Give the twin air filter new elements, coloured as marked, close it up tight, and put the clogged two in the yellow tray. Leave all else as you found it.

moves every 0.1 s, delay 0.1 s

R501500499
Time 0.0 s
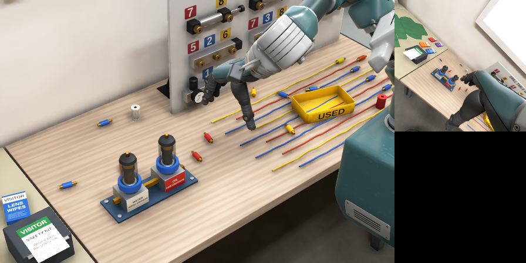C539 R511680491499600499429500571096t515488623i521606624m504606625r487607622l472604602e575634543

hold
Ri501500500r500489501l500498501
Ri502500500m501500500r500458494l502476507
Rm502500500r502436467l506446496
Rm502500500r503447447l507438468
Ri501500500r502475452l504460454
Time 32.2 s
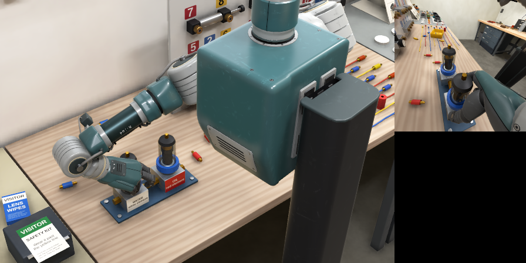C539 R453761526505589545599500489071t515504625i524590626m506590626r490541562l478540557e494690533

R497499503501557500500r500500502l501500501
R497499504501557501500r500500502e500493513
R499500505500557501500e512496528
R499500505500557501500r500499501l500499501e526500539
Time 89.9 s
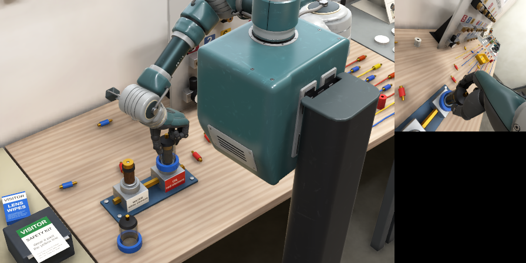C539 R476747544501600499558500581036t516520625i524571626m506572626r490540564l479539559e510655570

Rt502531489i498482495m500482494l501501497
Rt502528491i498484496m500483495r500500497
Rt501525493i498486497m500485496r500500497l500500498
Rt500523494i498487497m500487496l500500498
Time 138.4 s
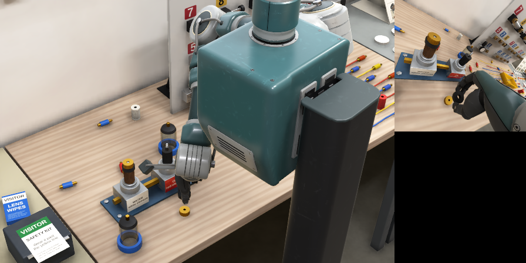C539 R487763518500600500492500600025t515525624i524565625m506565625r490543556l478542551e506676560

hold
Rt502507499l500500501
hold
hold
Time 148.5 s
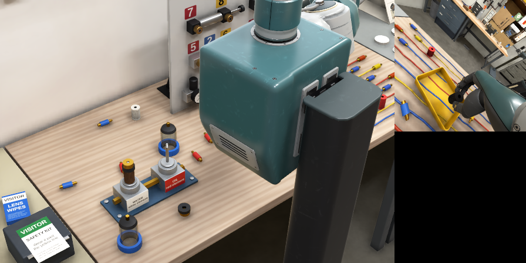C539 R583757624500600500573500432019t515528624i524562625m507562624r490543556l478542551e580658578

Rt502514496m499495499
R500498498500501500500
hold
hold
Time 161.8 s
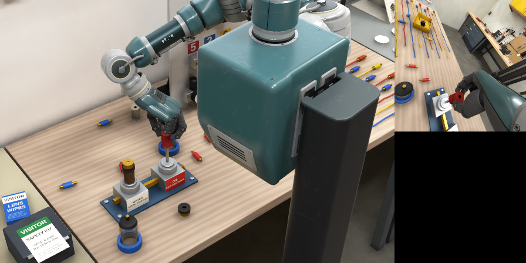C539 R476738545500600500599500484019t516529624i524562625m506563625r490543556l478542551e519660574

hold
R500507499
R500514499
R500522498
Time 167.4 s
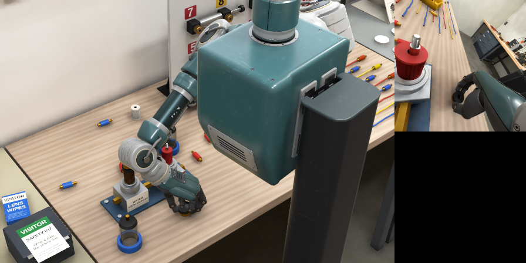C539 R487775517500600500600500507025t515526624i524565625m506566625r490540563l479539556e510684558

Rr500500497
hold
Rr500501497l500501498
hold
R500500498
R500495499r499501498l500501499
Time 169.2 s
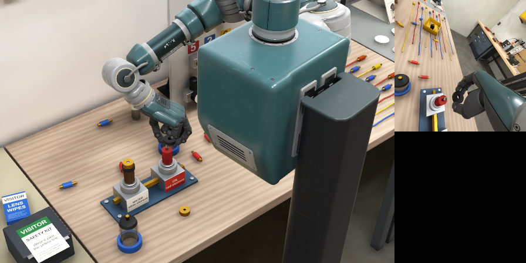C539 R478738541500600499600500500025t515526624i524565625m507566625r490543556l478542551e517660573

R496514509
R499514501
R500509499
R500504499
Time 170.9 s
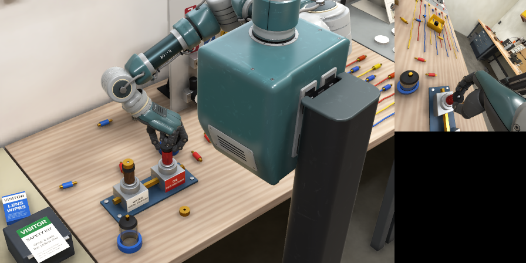C539 R476747544500600500600500499024t515526624i524565625m506566625r490543556l478542551e515664571

R500505499
R500504499
hold
hold
Rt501505499i500498500m500497499
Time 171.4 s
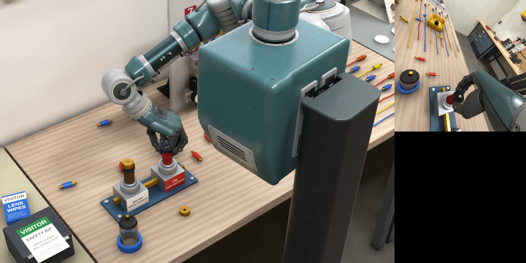C539 R476749545500600500600500499026t515525624i524566626m506567626r490543556l478542551e515665571

Rt500501500i500500501m500500501
Rt500499500i500501500m500501500
Rt500498500i500502500m500502500
Rt500498500m500502500
R500500499t500497500i500503500m500503500
R500494498t500492500i500509500m500510500r500499504l500499503
R501485497500501500500t500488500i500513500m500515500
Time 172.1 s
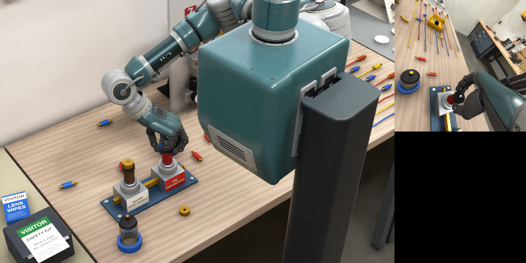C539 R476749545500600500600500499031t515523624i524569625m506570625r490543556l478542551e515665570

R503475493500508500500i500511500m500511500r500498507l501498506
R505470487500517500500
R509480477500531500500r500500503l500500503
R513496469500542500500i500501500r500500502l500500502e523507508
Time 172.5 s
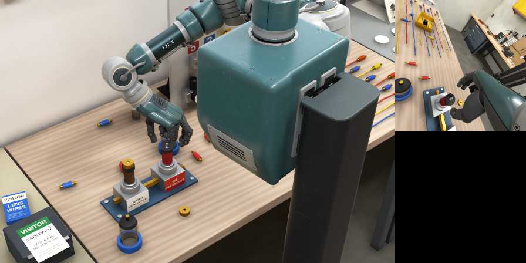C539 R477739541500600500599500483054t514512624i524581626m506582625r490541563l479539557e518662573

R515508467500548500500r500500502l500500502e529513508
R513513469500549500500
R512517471500550500500
R511519474500549500500r500499501
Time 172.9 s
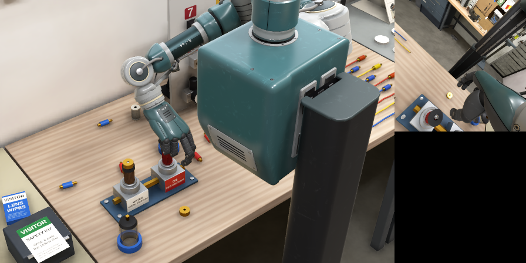C539 R482742529500600500567500426055t514511624i524581626m506582625r490541565l478539559e529666576

R509522477500548500500
R508524480500546501500
R507525483500542501500
R506525486500537501500
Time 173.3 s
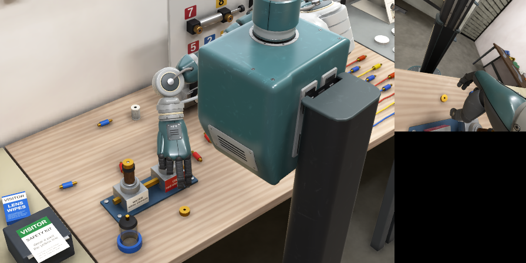C539 R486751521500600501507501400055t515511624i524581626m506582625r490540566l478539559e545672577

R503525490500532501500
R502524493500527501500e519509496
R501522495500520500500e512508496
R501520497500513500500e507508496
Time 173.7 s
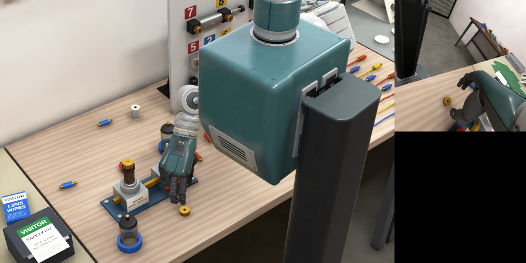C539 R487761518500600500464500407055t515511624i524581626m506582625r490540566l478539559e556677576

R500515498
R500510498
R500504498
hold
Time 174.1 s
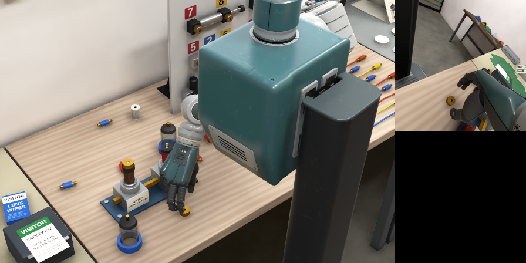C539 R487767517500600500457500410055t515511624i524581626m506582625r490540566l478539559e557680575

hold
R501500499500501500500
hold
R500499499
hold
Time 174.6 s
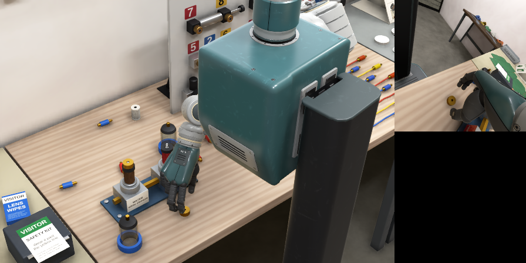C539 R487767517500600500457500410055t515511624i524581626m506582625r490540566l478539559e558680574

hold
R500507499t500503500i500497500m500497500
R500514500t500509500i500492500m500491500
R500520500t500512500i500488500m500488500
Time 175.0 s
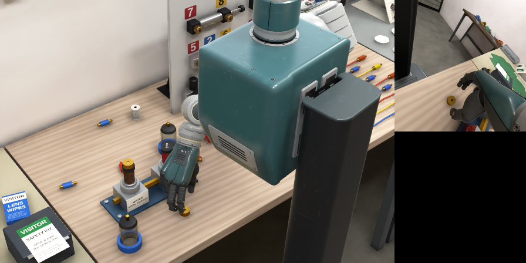C539 R487768518500600500457500410055t515512624i524581626m506582625r490540566l478539559e557680574

R500522501t500511500i500488500m500488500
R500519499t500510500i500487500m500488500
R500513499t500510500i500492500m500489500
Rt500509500i500494500m500494500
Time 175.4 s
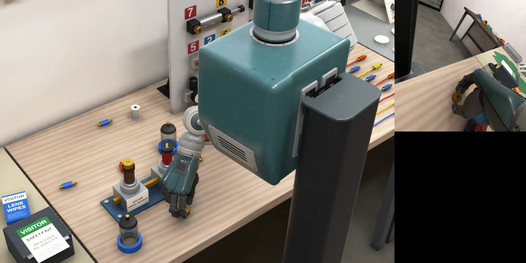C539 R487776518500600500457500410028t515524624i524567626m506568626r490540566l478539559e556684572

Rt500504500i500496500m500500499
Rt500502499i499498499m500498499
Rt501506498i499496498m500495498r500501498l500500499
Rt501511497i499494498m499492498r500500497l501500497
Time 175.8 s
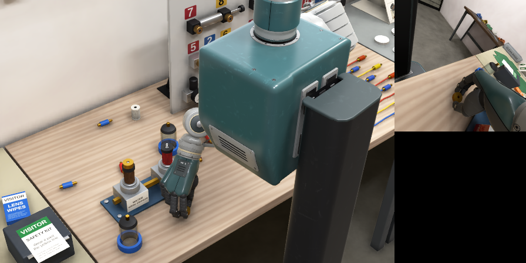C539 R487777518500600500456500410020t515527625i524562626m506564625r490540566l478539559e556685572

R501503499500499500500t501513496i499494498
Ri499494499r500500497
R500502498500500500500m500494498r500500497l500500498
Rt501513497l500500498
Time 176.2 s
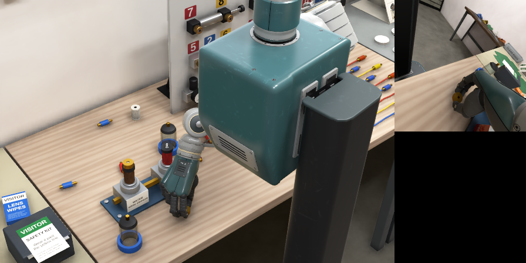C539 R487777518500600500457500410018t515528624i524561625m506561625r490540563l479540556e556685572

Rr500500497l500501498
hold
Rr500501497l500501498
R501501499
R501496499
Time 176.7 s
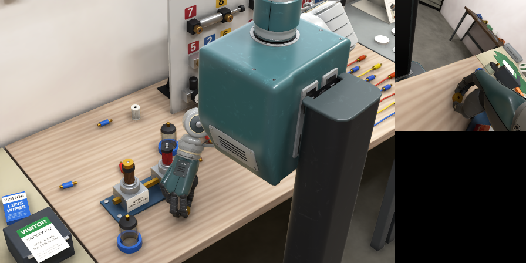C539 R487777518500600500457500410018t515528624i524560625m506561625r490540559l479541554e556685572

R501488499500498500500r499501498l500501498
R500478499500487501500
R500472500500474501500
R498471501500462500500t500513497i499494498r500502499
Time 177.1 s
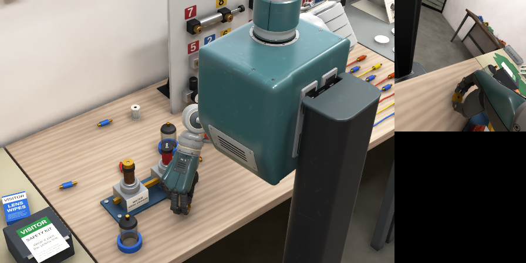C539 R488773518500600500463500407018t515528624i524561626m506561625r490541556l478542551e556683573

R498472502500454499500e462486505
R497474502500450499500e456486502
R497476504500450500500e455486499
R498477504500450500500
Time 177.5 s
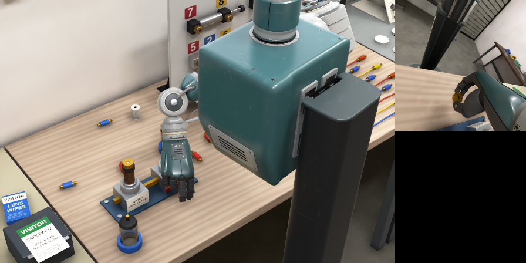C539 R487762519499600500522500402018t514528624i524561626m506561625r490543556l478542551e542677575

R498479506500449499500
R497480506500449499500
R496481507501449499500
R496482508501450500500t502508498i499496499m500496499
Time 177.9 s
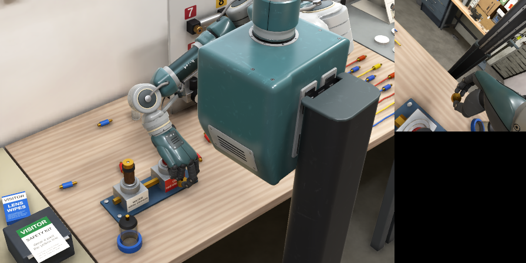C539 R486753522499600499580500440008t514535623i523558625m506558624r490543556l478542551e525672573

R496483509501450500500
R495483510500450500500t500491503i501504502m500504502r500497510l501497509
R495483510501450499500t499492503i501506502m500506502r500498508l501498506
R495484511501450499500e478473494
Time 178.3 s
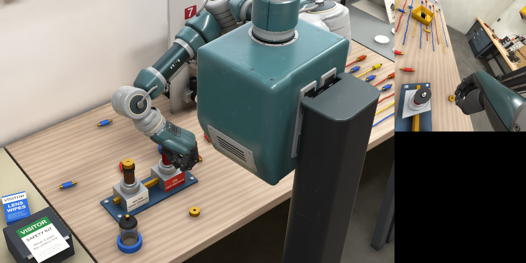C539 R484746526499600499600501507000t516541622i523555624m506555624r490542557l478541552e513665570

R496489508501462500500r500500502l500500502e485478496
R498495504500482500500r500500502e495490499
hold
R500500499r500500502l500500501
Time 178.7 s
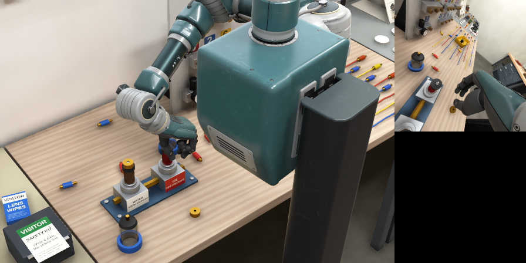C539 R483741529500600500583500556011t515534624i524560626m506560625r490541564l479539558e507657568

hold
R501500497500502500500t500495500i500505500m500505500
R504500494500507500500t500489500i500511500m500511500
R508500491500516500500t500484500i500515500m500515500
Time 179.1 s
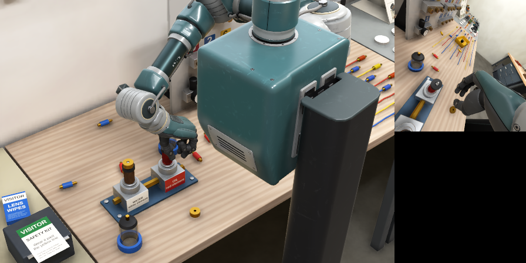C539 R483741529500600500584500555013t515533624i524561626m506561625r490541566l478539559e507657568

R511501487501527500500t500482500i500517500m500517500
R513504484501537500500
R514508483500545500500
R514511484500548500500
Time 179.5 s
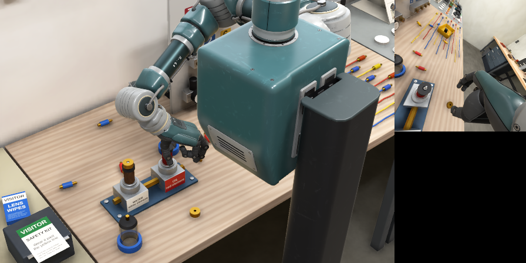C539 R487742525500600500597500523050t515514624i524579626m506580625r490541566l478539559e511661570

R512514487500549500500
R509516489500550500500
R507517491500550500500
R506518492500549500500e543511509
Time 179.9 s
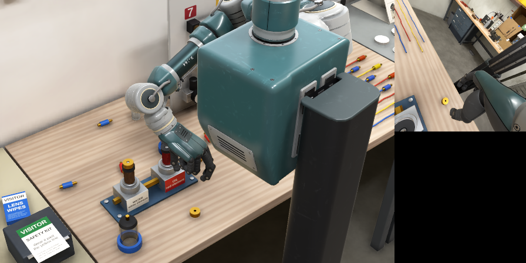C539 R491748520500600500589500455055t515512624i524581626m506582625r490541566l478539559e525669574

R505519493500548500500
R503519495500545501500
R502519496500541501500
R502517497500536501500
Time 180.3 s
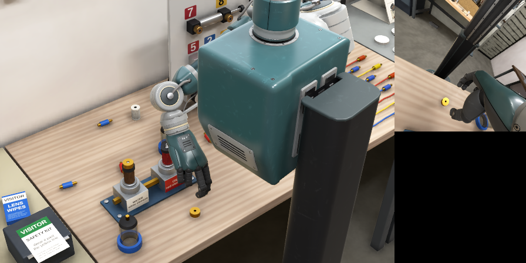C539 R493755518501600500541500409055t515511624i524581626m506582625r490541566l478539559e542674576

R501516497500531500500
R500516497500524500500
R500516498500517500500
R500514499501510501500
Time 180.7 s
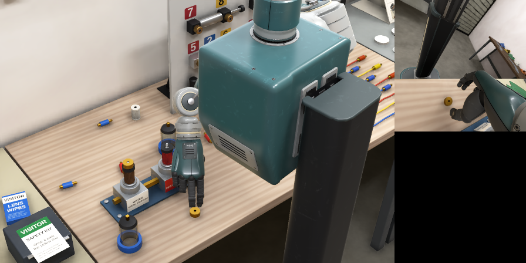C539 R494762517501600500497500400055t515511624i524581626m506582625r490541566l478539559e554677576

R500510499
R501507498
R500503498
R500500498500500500500
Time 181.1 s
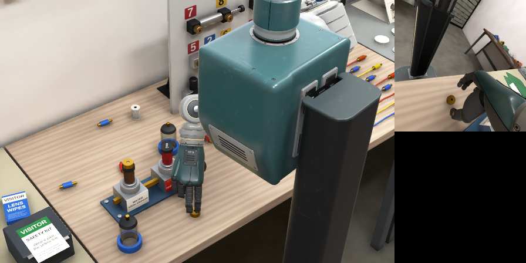C539 R494767517500600500488500401055t515511624i524581626m506582625r490541566l478539559e556679575

hold
hold
R500500499
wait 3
R500506499t500506500i500495500m500495500
R500513500t500512500i500489500m500489500
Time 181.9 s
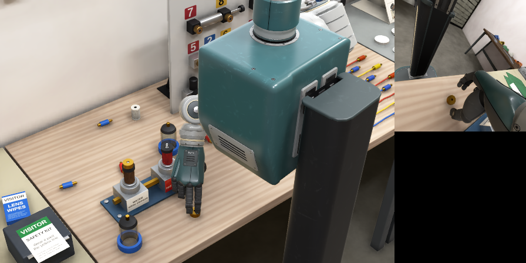C539 R494767517500600500488500401055t515512624i524581626m506582625r490541566l478539559e556679575

R500521500t500513500i500488500m500488500
R500523499t500511500i500487500m500488500
R500519499t500510500i500488500m500488500
R500513499t500509500i500494500m500495500
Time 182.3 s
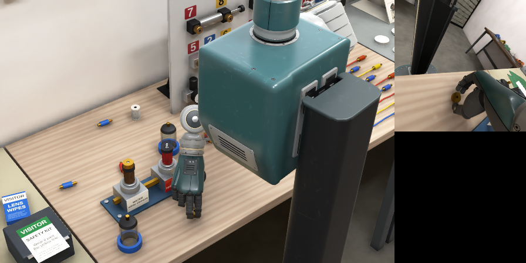C539 R494776517500600500488500401027t515525624i524567626m506568625r490541566l478539559e554683573

R500506499t500503500i500495500m500498500
Ri500497499m500499499
Rt500505498i499495498m500496498r500500498l501500499
Rt501511497i499493498m500494498r500500497l501500497
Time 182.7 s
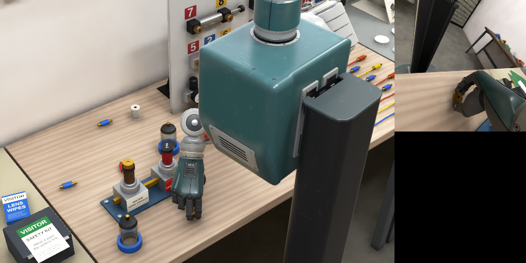C539 R494777517500600500488500401020t515528625i524562626m506564625r490541566l478539559e554685572

Rt501512496i499493498m500494498
Rr500500497
Rt500512497i499493498r500500497l501500498
Rl501501498
Rr500500497l500501498
Rl500500498
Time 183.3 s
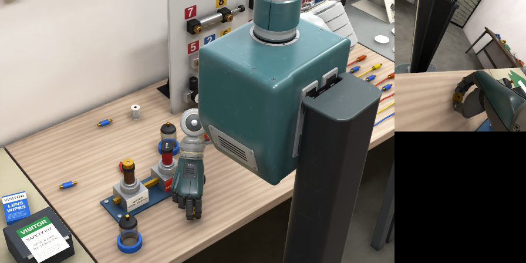C539 R494777517500600500488500401018t515529624i524561625m506562625r490540561l479540555e554685572

Rr500500497l500500498
hold
R501502499
R501496499m500495499r499501498l500501499e500495503
R501488499500498500500
R500477499500487500500
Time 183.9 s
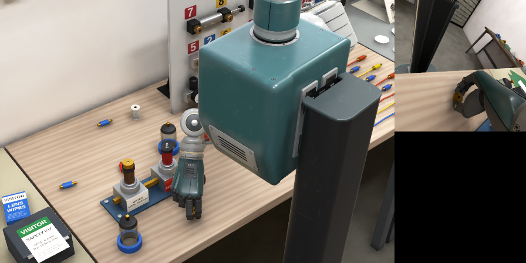C539 R494777517500600500488500401018t515529624i524561625m506562625r490540558l479540553e553684572

R499471500500474500500t501512497r500501499l500501499
R497468501500462500500
R497469503500454500500
R496471504500450500500
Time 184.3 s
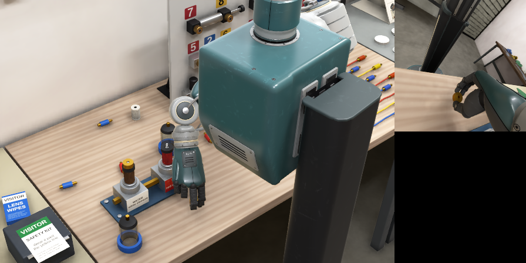C539 R494766518500600500520500402018t515529624i524561625m506563625r490542556l478542551e547679575

R496473505500449499500
R495475507501449499500
R494477508501449499500e456480494
R494479509500450499500e459479492
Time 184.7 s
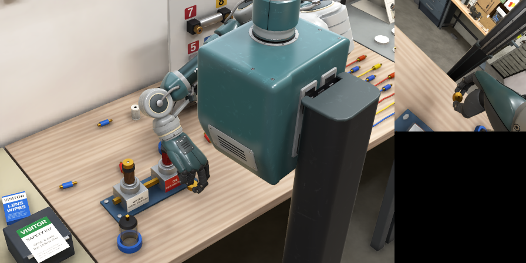C539 R492755520499600500579500439018t515529624i524561625m506563625r490542556l478542551e530673574

R493480509500450499500
R493481510500449500500
R492481510500449500500
R491482512501450500500
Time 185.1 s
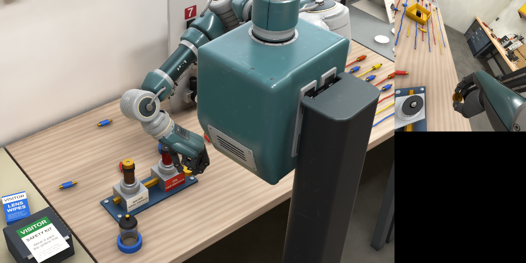C539 R489747524500600499600500506018t515529624i524561625m506563625r490542556l478542551e515665571

R490484513501450500500
R490485514500450500500t502512497m500494497r500501499
R489486515500450500500
R488488516500451500500e496466502
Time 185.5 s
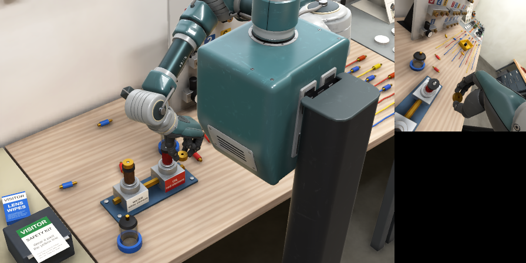C539 R485740530500600500572500570018t515529624i524561625m506562625r490542556l478542551e508655569

R488490517500453500500
R487492517500457500500
R488495517500461500500e517480510
R489500516500467500500e526495515
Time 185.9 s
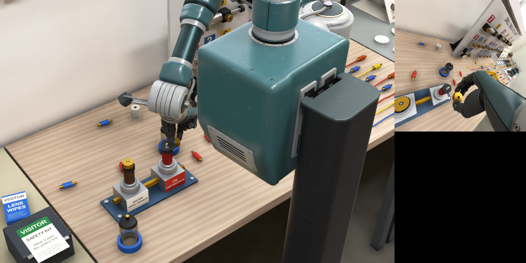C539 R480736538500600499513501599018t515529624i524561625m506562625r490543556l478542551e508641571

R491504513500472500500e530507516
R494509508500479500500e520509511
R497513503500486500500e510508505
R498512500
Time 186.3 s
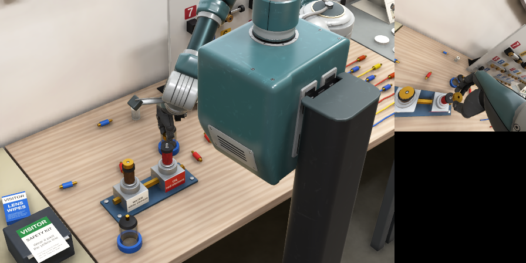C539 R476738544500600500472501596018t515529624i524561625m506562625r490543556l478542551e518641576

R499509499501498501500
hold
hold
R500500499
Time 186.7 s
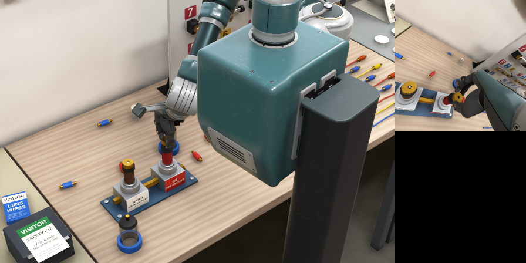C539 R476741544500600500466500594018t515529624i524561625m506562625r490543556l478542551e518644576

hold
hold
R500502499
R499505499
R499505499
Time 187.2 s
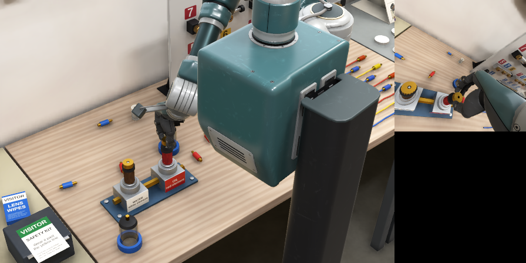C539 R476742544500600500466500594018t515529624i524561625m506562625r490543556l478542551e518644576

R500504499
hold
hold
hold
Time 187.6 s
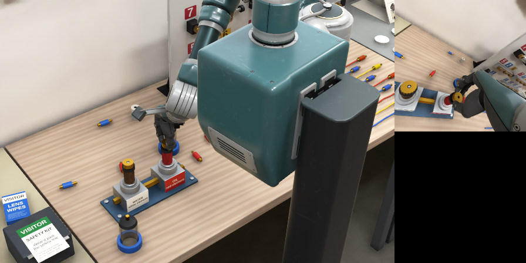C539 R476744544500600500466500594018t515529624i524561625m506562625r490543556l478542551e518646576

R500502498t502521493i498490497m499491497r500500501l500500501
R501503498t503532487i497484494m499486494
R501503498
R501501498500502500500t503532487i497482493m500485493r500501500
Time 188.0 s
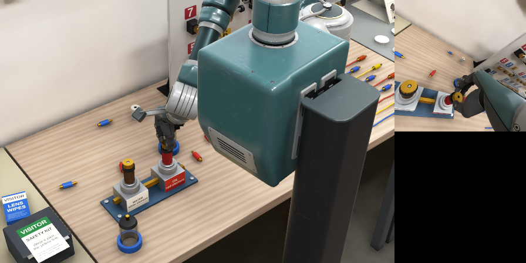C539 R476745544500600500466500594017t516530624i524561626m506562625r490543556l478542551e518646576

R501501498500511500500t503530488l500500499
R501501498500524500500t503529488i497483494m499486494
R500501498500539499500t503527490i496485495m499487495r500500499
R500501498500551499500t502525491i496487495m499488495
